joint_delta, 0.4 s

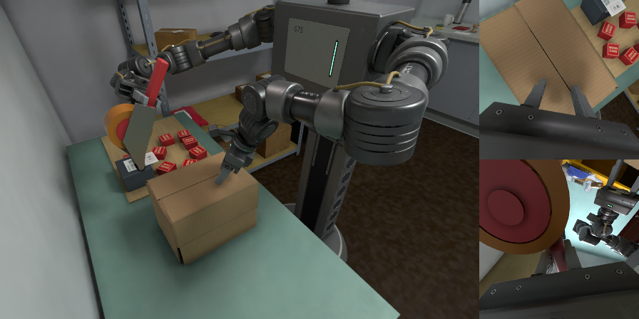R joints 64 39 -57 82 -29 48 31, 614 -106 412, 1 99 10, -84 6 -53, 22. L joints 90 22 -99 115 -60 -23 128, 507 36 208, 31 -36 -88, -76 -65 0, 49. Torso joints 835. Base. Camera 797 508 695, -47 -63 -62, -79 61 -2

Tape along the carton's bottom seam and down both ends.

R585315464237463527583478 L493497495491502500492501 B500500500
